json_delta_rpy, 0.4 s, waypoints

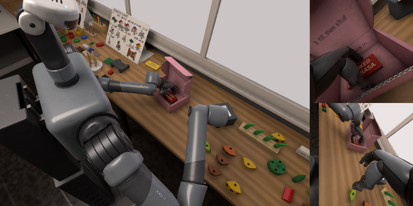R 476 -173 985, -3 -7 -100, 48 87 -7, 67, tips 17 5 124, 27 88 125, 6 89 125, -16 89 121. L 549 161 822, 3 -4 -100, -100 -5 -3, 78, tips 17 1 124, 28 -93 125, 6 -94 124, -17 -94 121. Base. Camera 78 -450 1710, 32 53 -79, 86 -52 0

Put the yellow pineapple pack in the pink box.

{"right": {"thumb": {"thumb_x": 0.1, "thumb_y": 0.1, "thumb_z": 0.0}, "index": {"index_x": 0.2, "index_y": 0.1, "index_z": 0.0}, "middle": {"middle_x": 0.0, "middle_y": 0.5, "middle_z": -0.1}, "ring": {"ring_x": -0.1, "ring_y": -0.2, "ring_z": 0.0}}, "left": {"position": {"x": -1.4, "y": -0.1, "z": 23.6}, "grip": 0.82, "thumb": {"thumb_x": 0.1, "thumb_y": 0.3, "thumb_z": 0.0}, "index": {"index_x": 0.1, "index_y": -0.3, "index_z": 0.0}, "middle": {"middle_x": 0.0, "middle_y": -0.4, "middle_z": 0.0}, "ring": {"ring_x": 0.1, "ring_y": -0.4, "ring_z": 0.0}}}
